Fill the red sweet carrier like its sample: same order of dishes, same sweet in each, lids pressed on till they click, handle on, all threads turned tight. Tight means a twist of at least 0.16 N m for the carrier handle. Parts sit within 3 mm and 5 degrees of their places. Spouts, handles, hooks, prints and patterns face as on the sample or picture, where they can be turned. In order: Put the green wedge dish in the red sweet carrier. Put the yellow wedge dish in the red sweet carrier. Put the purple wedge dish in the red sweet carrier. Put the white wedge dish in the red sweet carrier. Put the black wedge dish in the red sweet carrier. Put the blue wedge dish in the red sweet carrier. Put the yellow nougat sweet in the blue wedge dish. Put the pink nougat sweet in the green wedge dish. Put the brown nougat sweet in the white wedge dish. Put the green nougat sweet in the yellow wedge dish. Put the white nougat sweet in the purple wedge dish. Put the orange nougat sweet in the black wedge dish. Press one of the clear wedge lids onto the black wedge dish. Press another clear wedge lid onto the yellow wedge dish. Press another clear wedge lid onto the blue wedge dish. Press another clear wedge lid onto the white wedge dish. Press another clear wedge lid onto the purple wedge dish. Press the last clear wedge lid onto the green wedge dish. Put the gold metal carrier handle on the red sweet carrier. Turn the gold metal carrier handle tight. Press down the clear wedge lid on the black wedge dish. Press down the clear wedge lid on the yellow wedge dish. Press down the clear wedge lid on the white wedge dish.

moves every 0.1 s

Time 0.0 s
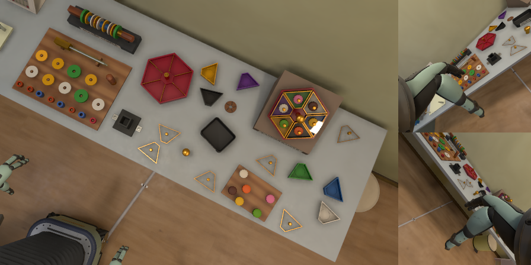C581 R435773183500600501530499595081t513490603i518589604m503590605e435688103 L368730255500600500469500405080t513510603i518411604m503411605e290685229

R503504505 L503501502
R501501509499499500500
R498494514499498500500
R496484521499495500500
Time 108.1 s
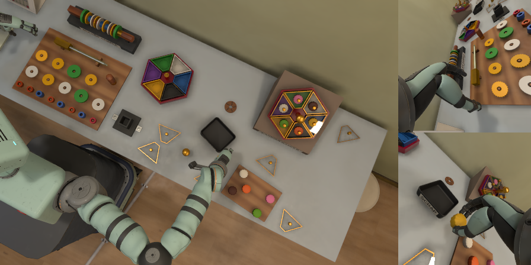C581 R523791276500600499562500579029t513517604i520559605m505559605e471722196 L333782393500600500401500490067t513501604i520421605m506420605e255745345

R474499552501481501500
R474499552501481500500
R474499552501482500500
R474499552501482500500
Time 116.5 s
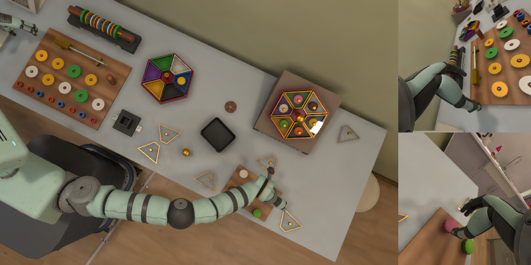C581 R575802233500600500579500439040t513513605i520566605m505566605e487737225 L333782393500600500401500490067t513501604i520421605m506420605e255745344

hold
hold
R500505499
R499510499
R499516499
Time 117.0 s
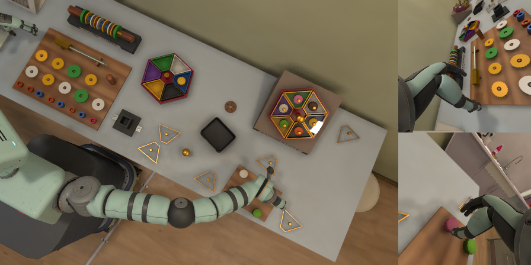C581 R575804233500600500579500439040t513513605i520566605m505566605e488738226 L333782393500600500401500490067t513501604i520421605m506420605e255745344

R499519500500500501500
R499517500
R500512499
R500506499
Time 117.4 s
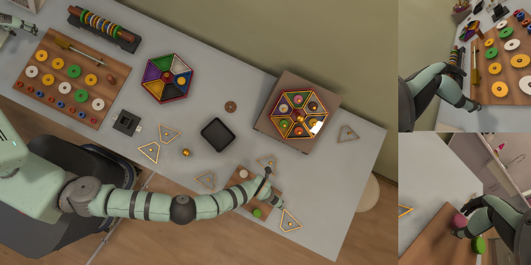C581 R575811234499600500579500439040t513513605i520566605m505566605e488742228 L333782393500600500401500490067t513501604i520421605m506420605e255745344

hold
hold
Rt500504500i500497500m500498500
Rt500506500i500495500m500495500
hold
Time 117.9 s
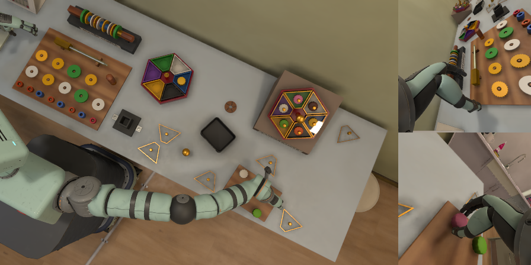C581 R575812234500600500579500439036t513516605i520563605m505564605e488742228 L333782393500600500401500490067t513501604i520421605m506420605e255745344

Rt500505500i500495500m500495500
Rt499500500i500495500m500500501
Ri500498500m500501500
Rt500505499i499499500m500498499
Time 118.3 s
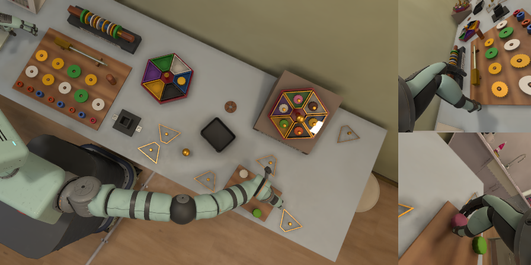C581 R575812234500600500579500439032t512516605i521559605m505562606e488742228 L333782393500600500401500490067t513501604i520421605m506420605e255745344

Rt501509499m500497499
Rt501506499
Rt501505499i500498499
Ri500497499m500497499
